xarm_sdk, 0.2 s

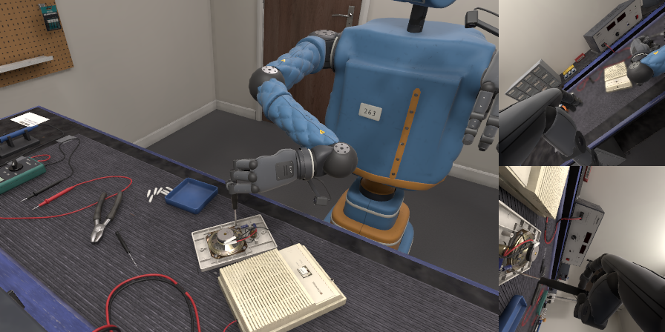R 651 -187 144, 7 -96 -28, 96 -1 27, 0, tips 17 34 108, 25 55 109, 6 45 63, -14 43 56. L 439 202 280, 0 0 -100, -100 0 0, 96, tips 17 13 122, 29 -106 123, 6 -107 125, -18 -107 121. Camera 1105 159 548, -69 -46 -55, -55 83 0
right.set_servo_cartesian([651.5, -186.8, 144.0, 136.5, 67.3, 48.3])
right.set_gripper_position(0)
right.move_thumb(17.3, 33.6, 108.2)
right.move_index(24.6, 55.0, 109.0)
right.move_middle(5.6, 44.7, 62.8)
right.move_ring(-13.6, 43.2, 56.4)
left.set_servo_cartesian([438.7, 202.3, 280.1, 179.9, 0.0, -89.9])
left.set_gripper_position(850)
left.move_thumb(16.9, 12.6, 122.0)
left.move_index(29.1, -106.0, 123.5)
left.move_middle(5.6, -106.9, 124.6)
left.move_ring(-18.0, -107.0, 121.0)

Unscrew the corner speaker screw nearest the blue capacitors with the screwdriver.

right.set_servo_cartesian([652.0, -186.5, 145.6, 136.5, 67.3, 48.5])
right.move_thumb(19.6, 40.4, 106.0)
right.move_index(24.2, 47.4, 104.0)
right.move_middle(5.6, 44.8, 62.7)
right.move_ring(-13.5, 43.3, 56.4)
left.set_servo_cartesian([438.8, 202.2, 280.0, 179.9, 0.1, -89.9])
